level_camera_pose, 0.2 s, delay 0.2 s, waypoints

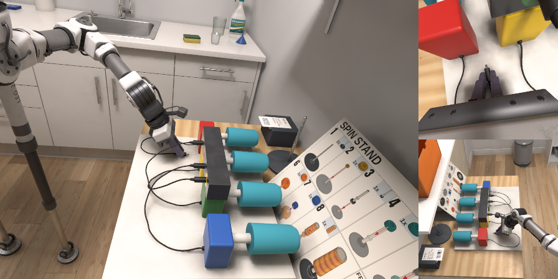R -30 517 664, 53 85 3, 6 0 -100, 11. Camera 553, 7 57 82, 99 -13 0
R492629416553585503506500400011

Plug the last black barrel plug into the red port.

R492620415554584504506500400000
